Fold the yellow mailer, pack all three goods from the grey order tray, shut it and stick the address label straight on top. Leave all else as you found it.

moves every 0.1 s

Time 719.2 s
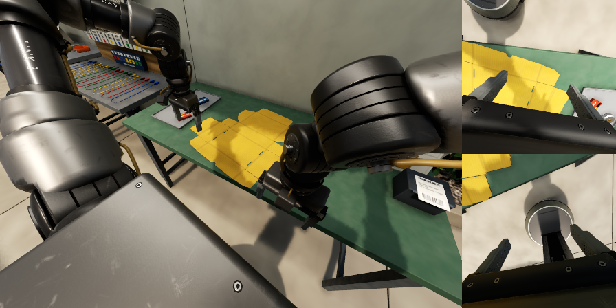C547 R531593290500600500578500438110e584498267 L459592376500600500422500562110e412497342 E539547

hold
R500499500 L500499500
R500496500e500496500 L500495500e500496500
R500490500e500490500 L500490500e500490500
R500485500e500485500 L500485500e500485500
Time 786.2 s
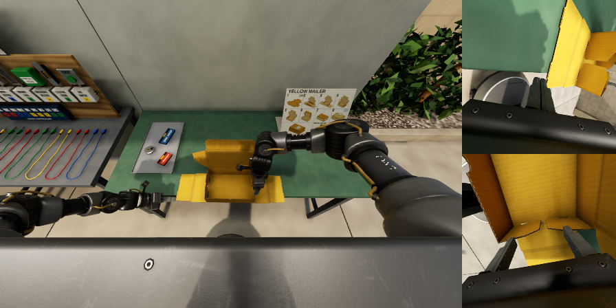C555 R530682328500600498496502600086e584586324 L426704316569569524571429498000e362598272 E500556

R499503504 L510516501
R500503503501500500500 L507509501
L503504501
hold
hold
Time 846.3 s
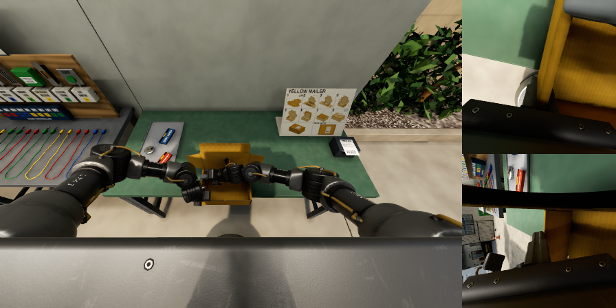C555 R462679337420557520560576525000e573619302 L463699315500598518600500500009e407601312 E500556

R500511500
R500511500
L500500500499500500504
hold
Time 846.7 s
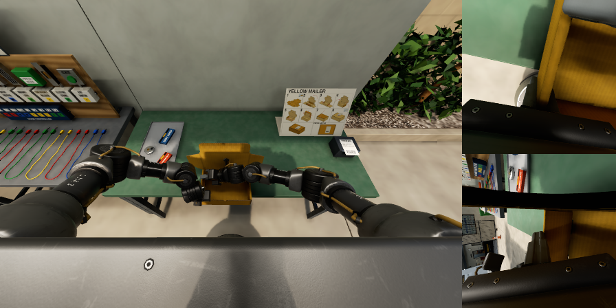C555 R462679337419556520559577525000e573619302 L462699316500598518600500500009e406601312 E500556

hold
L501499500
hold
hold
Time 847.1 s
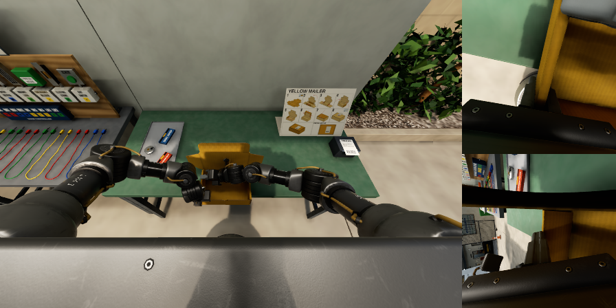C555 R462679337420556520559577525000e573619301 L463699315500598518600500500013e407601312 E500556

L501500501500500500503
hold
L500501501
hold
L501501501
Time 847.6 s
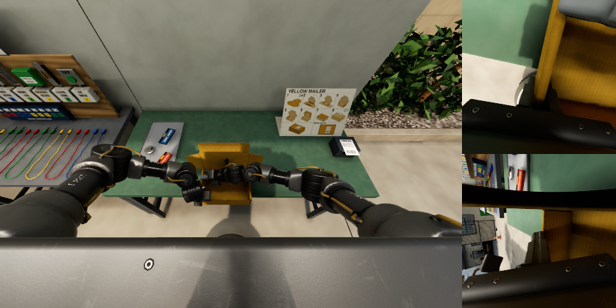C555 R462679337420556520559577525000e573619301 L463699315500598518600500500017e407601312 E500556

hold
hold
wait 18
R500507500
R500506500
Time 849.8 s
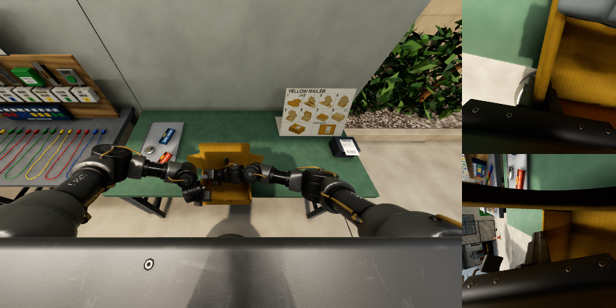C555 R462679337420556520560576525000e573619301 L463699315500598518600500500017e407601312 E500556

hold
R499505500
R499504500
R499503500
R499502500
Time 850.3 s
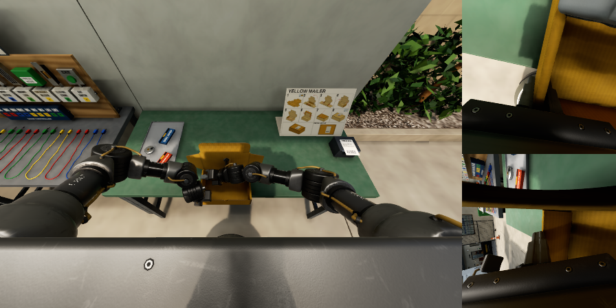C555 R462679337420557520560576525000e573619301 L463699315500598518600500500017e407601312 E500556

R499501500
R499500500
R499497500e500496504
R499494500
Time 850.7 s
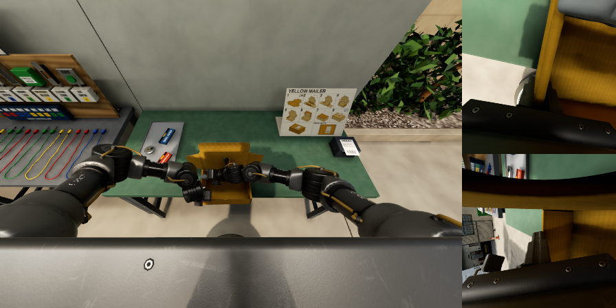C555 R462679337421557520561576524000e573619302 L464699315500598518600500500017e408601312 E500556

R499493500
hold
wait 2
L499500500500500500497
L499500500500500501496
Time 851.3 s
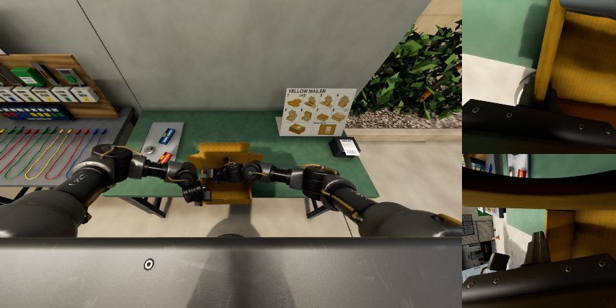C555 R462677337421558520561575524000e574618303 L464699315500598518600500500017e408601312 E500556

L499500500500500501508
hold
L499500500500501500497
hold
